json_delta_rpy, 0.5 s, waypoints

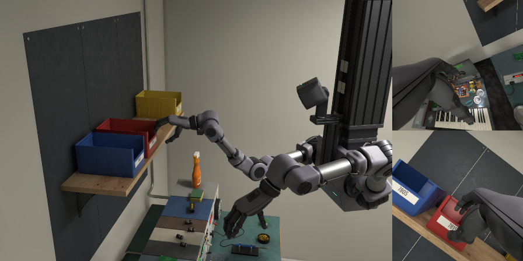R 787 -205 89, 67 -15 -73, 71 -15 69, 51, tips 15 14 124, 23 80 125, 5 79 125, -14 79 122, -35 80 109. L 592 424 17, 0 0 -100, -100 0 0, 96, tips 15 12 123, 26 -105 124, 5 -106 125, -16 -106 122, -40 -102 103. Base. Camera 920 1400 705, -16 -92 -35, -98 17 0

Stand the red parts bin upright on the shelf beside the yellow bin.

{"right": {"position": {"x": 31.0, "y": -13.1, "z": -15.0}, "rotation": {"roll": 0.0, "pitch": 0.0, "yaw": 0.1}, "grip": 0.38, "thumb": {"thumb_x": 0.0, "thumb_y": 7.7, "thumb_z": 0.0}, "index": {"index_x": -0.3, "index_y": -7.2, "index_z": 0.0}, "middle": {"middle_x": 0.0, "middle_y": -8.2, "middle_z": 0.0}, "ring": {"ring_x": 0.3, "ring_y": -8.0, "ring_z": 0.0}, "little": {"little_x": 1.9, "little_y": -9.7, "little_z": 0.0}}, "left": {"position": {"x": 0.0, "y": 0.0, "z": 0.1}}, "base": {"forward": 0.0, "left": 0.1, "turn_left": 0.0}}
